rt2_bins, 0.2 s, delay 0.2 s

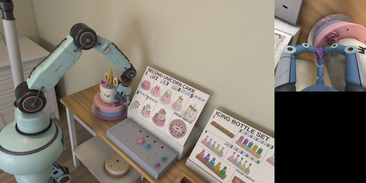R 494 95 73, -9 16 -98, -32 93 18, 22, tips 0 -20 132, 17 10 131, -16 9 131. Base. Camera 63 -872 845, 41 73 -54, 89 -44 8

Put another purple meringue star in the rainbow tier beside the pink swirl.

0 127 128 127 128 128 128 214 128 126 129 131 130 128 126 128 128 128 128 128
